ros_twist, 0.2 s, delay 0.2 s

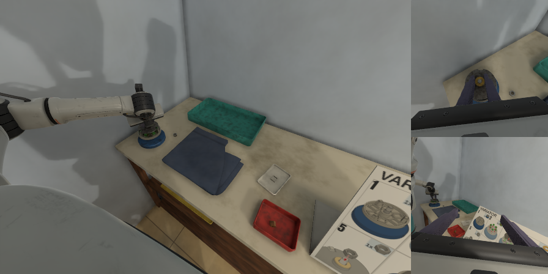R 208 -379 349, 84 53 -13, 53 -85 2, 128. L 503 519 105, 37 56 -74, 84 -55 0, 27. Base. Head 26 44. Camera 144 36 530, 65 31 -69, 44 -90 0

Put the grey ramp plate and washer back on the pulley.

right_twist: {linear: {x: 0.000, y: 0.000, z: 0.000}, angular: {x: 0.00, y: 0.00, z: 0.00}}
right_gripper: {position: 0.128}
left_twist: {linear: {x: 0.001, y: 0.001, z: -0.024}, angular: {x: 0.00, y: 0.00, z: 0.00}}
left_gripper: {position: 0.017}
cmd_vel: {linear: {x: 0.000, y: 0.000}, angular: {z: 0.00}}
head: {pan: 0.00, tilt: 0.00}
